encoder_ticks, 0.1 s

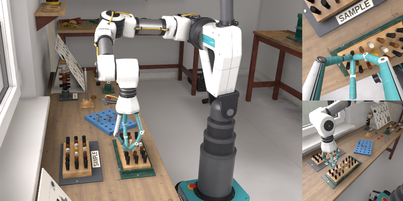R joints 104 2 -107 87 -83 74 54, 457 156 80, 0 0 -100, -87 -49 0, 2, tips 0 -6 200, 6 4 198, -6 5 198. Torso joints 245. Base. Camera 690 1234 700, -26 -89 -37, -96 27 2
3235,2075,834,3043,1104,2891,2663,2,0,-6,200,6,4,198,-6,5,198,245,0,0,2048

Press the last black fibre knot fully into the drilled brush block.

3239,2070,834,3084,1098,2886,2708,1,0,-6,200,6,3,198,-5,4,198,246,0,0,2048
